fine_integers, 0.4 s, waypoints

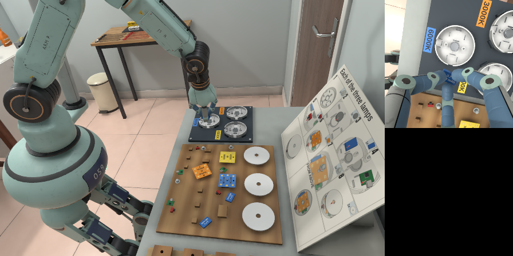R 418 208 85, -4 24 -97, 96 -27 -11, 12, tips 0 -13 144, 13 6 145, -13 6 145. Base. Camera 582 -529 617, -23 76 -61, 97 18 -14
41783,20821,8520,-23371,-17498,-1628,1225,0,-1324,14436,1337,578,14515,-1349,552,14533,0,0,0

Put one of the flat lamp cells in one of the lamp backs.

42205,27825,6165,-20176,-20155,-1549,0,0,-902,14236,288,235,14030,-309,144,14019,8,0,0
